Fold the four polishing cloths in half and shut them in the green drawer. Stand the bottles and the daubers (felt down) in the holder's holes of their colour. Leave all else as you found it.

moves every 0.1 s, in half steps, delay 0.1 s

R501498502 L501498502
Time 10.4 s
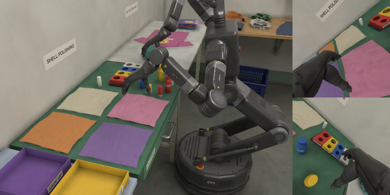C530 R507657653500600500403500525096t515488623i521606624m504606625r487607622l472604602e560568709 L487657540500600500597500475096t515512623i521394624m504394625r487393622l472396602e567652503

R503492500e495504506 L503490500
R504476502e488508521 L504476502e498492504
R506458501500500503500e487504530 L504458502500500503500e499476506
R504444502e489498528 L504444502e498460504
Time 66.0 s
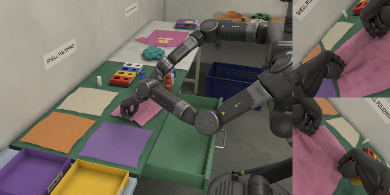C530 R494688575499600500401499516000t517541622i521555626m503556626r487548622l472550609e581606609 L478688534498600501584502446000t516450620i525444625m505444625r487450622l472448610e558654470

Rt504535480
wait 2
Li497522489
R503498500m501486493 L500496497
R503488500 L500486497
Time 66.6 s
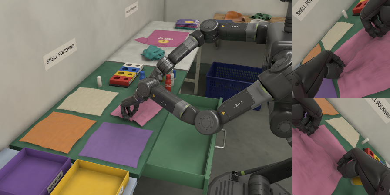C530 R494688576499600500401499516000t517541622i522555626m503556626r487547622l473550609e581606609 L479688534498600501584502446000t514449620i523444625m502445625r487450622l472448609e558654470

R503478500 L502476499
R501470502 L502470499r500501500
R502470503m503487494 L504470499
R502470503 L502470499
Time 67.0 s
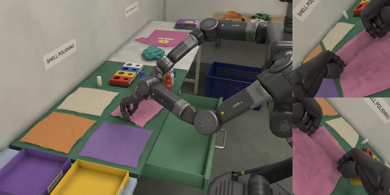C530 R494684575499600500401499516000t517541623i522555626m502555625r487547622l473550609e581604610 L478684534499600500584501446000t515449620i524444625m503445625r487450622l472448609e557653470

R503472500l500499500 L502472499
R502472499 L500472500
R502472499 L502472499
R503472500 L502470499
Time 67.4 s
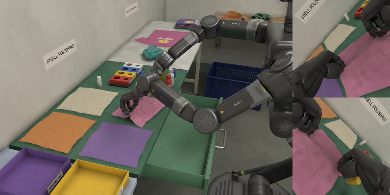C530 R495679576499600500401499516000t517541623i522555626m504555626r487547622l473549609e582601611 L478679534499600500584501446000t515449620i524444625m503445625r487451622l472448609e556651470

R503476500 L502476499
hold
hold
hold
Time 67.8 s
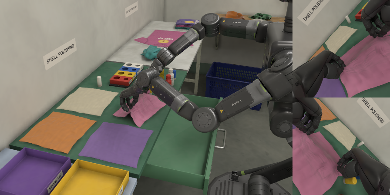C530 R495676576499600500401499516000t517541623i522555626m504555626r487547622l473549609e582599612 L478676534499600500584501446000t515449620i524444625m503445625r487451622l472448609e555650470

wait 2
R503506500 L503506500
R503516500 L503516500
R503522500 L503524500
R502522499 L502522499
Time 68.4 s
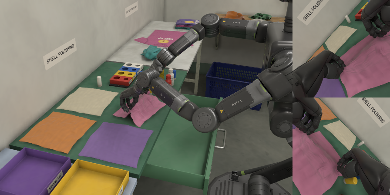C530 R495678576499600500401499516000t517541623i522555626m504555626r487547622l473549609e582601611 L478678534499600501584501446000t515449620i524444625m503445625r487451622l472448609e556651470

R502522499 L502522499
R503524500 L502522499
R501522502 L503522500
R503522500 L503522500
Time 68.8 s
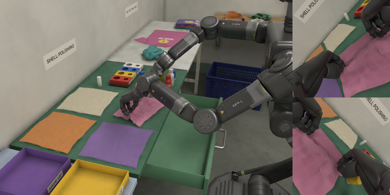C530 R495683576499600500401499516000t517541623i522555626m504555626r487547622l473549609e581604610 L478682534499600500584501446000t515449620i524444625m503445625r487451622l472448609e557652470

R502522499 L502522499
R503520500 L502522499
R501512502i497474488 L502514499
hold
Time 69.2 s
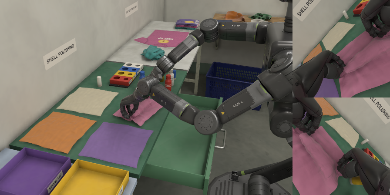C530 R494687576499600500401499516000t517541623i522555626m504555626r487547622l473549609e581606609 L478687534499600501584501446000t515449620i524444625m503445625r487451622l472448609e558654470

Rt504535480
Rm501486493
L502498499
Rt503530484i498478490m501490495r500503501l499503501 Lt505479488i496518492m502509496r500497501l499498500
Rt500507497i500498498m501506499r499513502l496513503 Lt502502499i498500498m501494499r499487502l497485502
Rt498478502i500523500m501519500r499529502l498532501 Lt501531505i499480501m501477501r499470501l498475502
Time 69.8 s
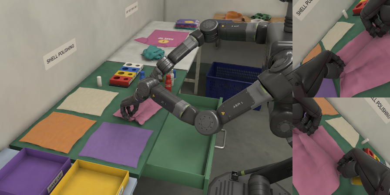C530 R494687576499600500401499516000t517541623i522555627m503555626r487549622l472550610e581606609 L478687534499600501584501446000t514449620i522443625m503445625r487449622l472447610e558654470

Rt498467502i499528499m500523500r500530500l501533499 Lt501542505i499477500m501472500r500469499l500474500
Rt498465502i499526499m500519500r501519499 Lt501541504i499475500m501477500l501482499
Ri499518498m500514500r502510498l502510498 Lt500522500i499487499m501489499r501490499l502489498
Rt500493499i500507498m500507499r501506499l501504499 Lt500512499m500497500l502493498
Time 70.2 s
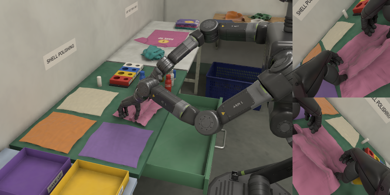C530 R495687576499600500401499516055t515511625i521583626m504579626r487579623l472585610e581606609 L478687534499600500584501446056t515489625i521418626m504416626r487417622l471418611e558654470

Rt500500499i500501500 Lt500505499r500499500
Rt500502500i500498501 Lt500499500m500501500
Lt500496500i500501500
Ri500498500
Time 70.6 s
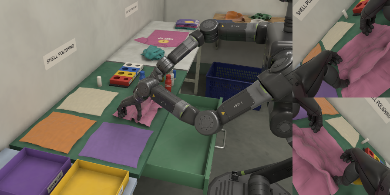C530 R495687576499600500401499516061t515509624i521586625m504584625r488584622l472587609e581606609 L478687534499600500584501446064t515494624i521415625m504415626r487415622l472413609e558654470

hold
R503500500
L503500500
R503502500
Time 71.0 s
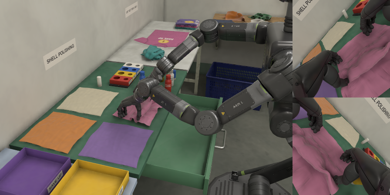C530 R495688576499600500401499516060t515509624i521584625m504584625r488584622l472587609e581606609 L478687534499600500584501446060t515491624i521416625m504416625r487415622l472413609e558654470

hold
hold
L500500500t500499501
hold
hold
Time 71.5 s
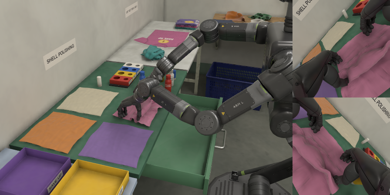C530 R495688576499600500401499516059t515509624i521584625m504584625r488584622l472587609e581607609 L478688534499600500584501446060t515491624i521416625m504416625r487415622l472413609e558654470

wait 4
Rt500499500
hold
hold
Lt500499499
Lt500498499
hold
hold
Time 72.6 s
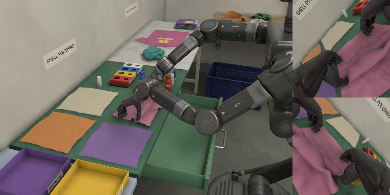C530 R495688576500600500401500516060t515509624i521584625m504584625r488584622l472587609e581607609 L478688534499600500584501446059t515490624i521416625m504416625r487415622l472413609e558654470

hold
R502490499 L503490500
R502482499 L503480500
R502468499 L503466500t500501500
R504460499 L506460498t500501501
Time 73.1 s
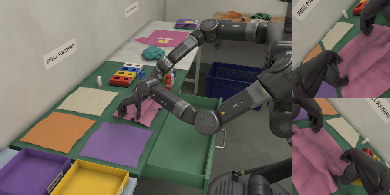C530 R495685576500600500401500516060t515509624i521584625m504584625r488584622l472587609e581605610 L478685534499600500584501446059t515490624i521416625m504416625r487415622l472413609e557653470

R512456496 L512458496
R522464489 L521464492
R532470483 L532470489
R537478480 L540478487
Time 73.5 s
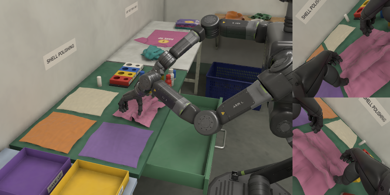C530 R498678574499600500401499516060t515509624i521584625m504584625r488584622l472587609e583600613 L482678533498600500584502446060t515491625i521416625m504416625r487415622l472413609e557653468

R540482480 L543484488
R536486481 L539486488
R528490487 L530490490
R520492490 L521490494
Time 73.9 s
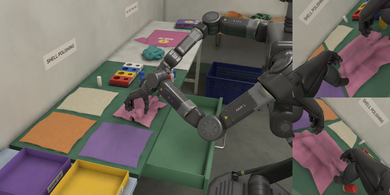C530 R504676570499600500401499516060t515509624i521584625m504584625r488584622l472587609e584597615 L489676531498600501584502446059t515491625i521416625m504416625r487415622l472413609e560656464

L512494496
hold
R502498499
hold
hold
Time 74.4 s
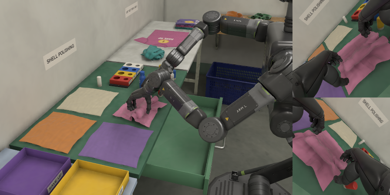C530 R506675570499600500401499516060t515509624i521584625m504584625r488584622l472587609e584597616 L490675530499600500584501446059t515491625i521416625m504416625r487415622l472413609e561657463

R508500497500502500500t500505500i500495500m500495500r500495500l500495500 L505500496t500496500i500505500m500505500r500505500l500506500
R514502495500504500500l500490500 L507504490t500490500
R523506490500506500500t500505500i500495500m500495500r500495500l500494500 L511508482i500505500m500505500r500505500l500506500
R527508490500508500500t500504500i501495500m500495500r500495500l500496500 L515508476t500497500i500505500m500505500r500505500l500505500
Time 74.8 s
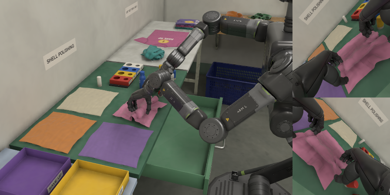C530 R508676569499600500402499519051t515513624i520579625m504579625r488580622l472579609e584597616 L491676528499600500584501446047t515483625i521421625m504421625r487420622l472419609e562658462

R530510487500510500500t500504500i501495500r500495500l500498500 L518510474t500498500i500505500m500505500r500505500
R533512488501512502500t500504500i500496500m500496500 L517512472500498500500t500496499i500502500m500501500
R534514485501510502500t500501500i499500500m500500501 L517514472t501484497i500506499m500503499
R532514486498510501500t500509499i500496500m500498500 L516514475t500497499i500502500m500501500
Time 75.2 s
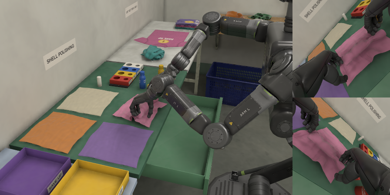C530 R513679566499600501403499526043t515517624i521575625m504575625r488575622l472577609e584599616 L494679523498600500585502447037t515477624i521426625m504424625r487425622l472423609e565660457

R524518489498508501500t500501500i500499500m500499500 L513520480t500504500i500500501
R518524494500506500500t500506499i500497499m500497499 L508524487
R510528497t500498500i500502500m500500501 L504528495t500505501i500499500
R504526499m500501500 L503526498
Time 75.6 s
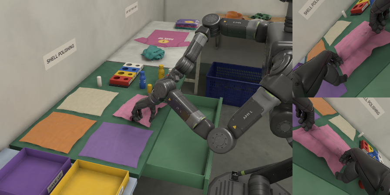C530 R517683564499600501404498530036t515522624i521572625m504573625r488575622l472577609e584602615 L496684520499600501585501447040t515480624i521426626m504426625r487425622l472423609e568662454

R502520499t500497501i500502501m500501500 L503520500
R502514499 L503512500
R501506502 L501504502
R502504503
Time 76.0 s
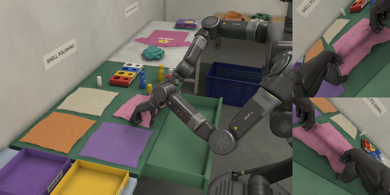C530 R517687564499600501404498529040t515519625i521575626m504574625r488575622l472577609e584604614 L496687520499600500585501447040t515481624i521426625m504426625r487425622l472423609e569663454

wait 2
L503498500
hold
R502500499 L503502500
R502504499 L503504500
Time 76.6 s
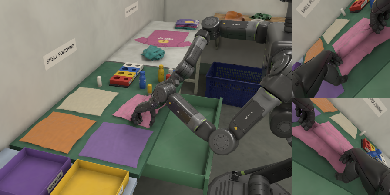C530 R517687564499600501404499529040t515519625i521575626m504574625r488575622l472577609e584604614 L496687520499600500585501447040t515481624i521426625m504426625r487425622l472423609e569663454

R502506499 L503506500
hold
R501502502
hold
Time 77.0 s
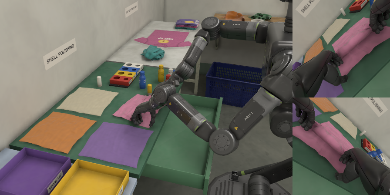C530 R517688564499600500404499529040t515519625i521575626m504574625r488575622l472577609e584604614 L496688520498600501585502447040t515481624i521426625m504425625r487425622l472423609e569664454

hold
Rt500506500i500494500m500496501r500494500l500496500 L500502500t500495500i500505500m500505500r500506500l500506500
R500502503 L498502501
R498502504i500494500m500495500r500494500l500495500 L497502502t500494500i500505500m500505500r500506500l500506500
R495502504t500506500i500494500m500494500r500494500l500495500 L495502504i500505500m500505500r500506500l500505500
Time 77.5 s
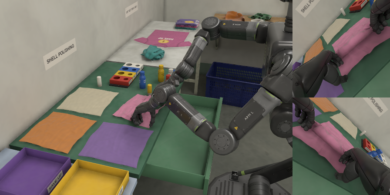C530 R517688564499600500404498529033t515522625i521569626m504572626r488569622l472574609e584604614 L496688520499600500585501447036t515481625i521430625m504429625r487430622l472428609e569663454

Rt500506500i500494500m500494500r500494500l500495500 Lt500493500i500505500m500505500r500506500l500505500
R496502505i500494500m500494500r500494500l500495500 L497502502t500493500i500505500m500505500r500506500l500505500
R498504504t500507499i500494499m500493499r500494500l500495500 L497502502t500492499i500505500m500506500r500506500l500505500
R498504504t500507499i500494499m500493499r500494500l500494500 L494504502t500491499i500505500m500505500r500506500l500505500
